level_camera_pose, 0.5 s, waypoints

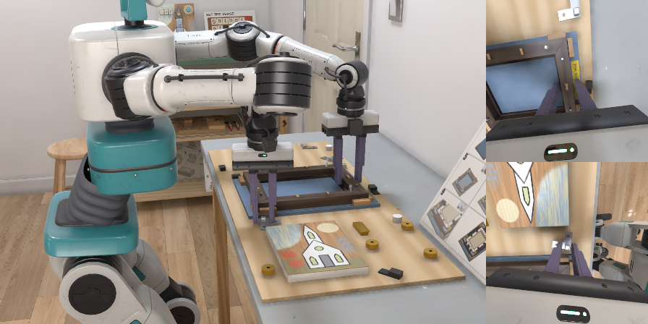R 32 546 1178, 0 100 0, -100 0 1, 24. L 248 528 1358, 0 100 0, 99 0 17, 40. Base. Camera 1350, -1 33 94, 100 3 0
R508636545500600500400500501024 L562632589500600500599500517040 B500500500

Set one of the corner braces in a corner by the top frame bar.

L562623591500600500600500510024
